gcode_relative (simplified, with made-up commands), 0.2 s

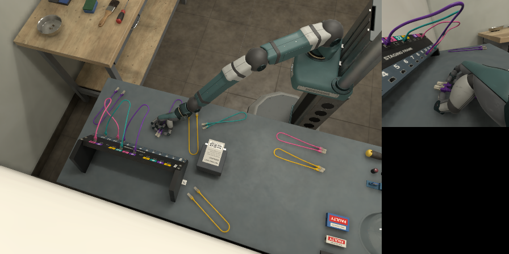R 700 547 842, 14 80 -59, 99 -14 5, 19, tips 17 22 107, 17 71 108, 7 42 70. Base. Camera 344 934 2090, 16 -35 -93, -95 -30 -5

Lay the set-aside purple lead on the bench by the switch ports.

G91 G1 X0.0 Y0.0 Z0.0 A0.0 B0.0 C0.0 S22.4
M100 (middle) -0.9 1.6 4.2
